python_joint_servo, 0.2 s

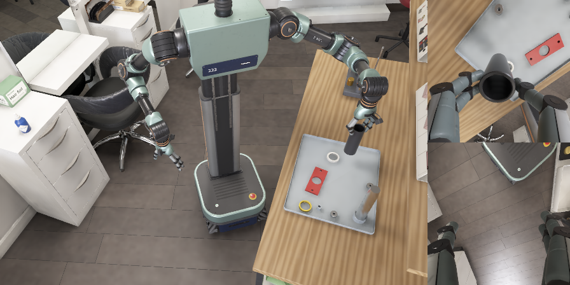R joints -49 31 119 22 -68 -34, 160 -338 817, 0 0 -100, 64 77 0, 126, tips 0 -75 146, 12 74 147, -12 74 147. L joints 4 61 108 -117 103 -66, 420 459 1065, 0 0 -100, 14 -99 0, 43, tips 0 29 145, 12 -30 146, -12 -31 147. Torso joints 850. Base. Camera 1191 -281 2129, -63 11 -77, 24 97 -6
right.servo_j([-0.848, 0.549, 2.082, 0.380, -1.183, -0.594])
right.gripper.move(0.126)
right.move_thumb(0.000, -0.075, 0.146)
right.move_index(0.012, 0.074, 0.147)
right.move_middle(-0.012, 0.074, 0.147)
left.servo_j([0.074, 1.056, 1.885, -2.051, 1.791, -1.149])
left.gripper.move(0.043)
left.move_thumb(0.000, 0.029, 0.145)
left.move_index(0.012, -0.030, 0.146)
left.move_middle(-0.012, -0.031, 0.147)
torso.move(0.850)
base.move(0.000, 0.000, 0.000)

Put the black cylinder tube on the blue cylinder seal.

right.servo_j([-0.849, 0.550, 2.081, 0.381, -1.181, -0.595])
left.servo_j([0.071, 1.076, 1.901, -2.026, 1.791, -1.110])
left.gripper.move(0.028)
left.move_thumb(0.000, 0.003, 0.135)
left.move_index(0.012, -0.009, 0.140)
left.move_middle(-0.012, -0.008, 0.140)
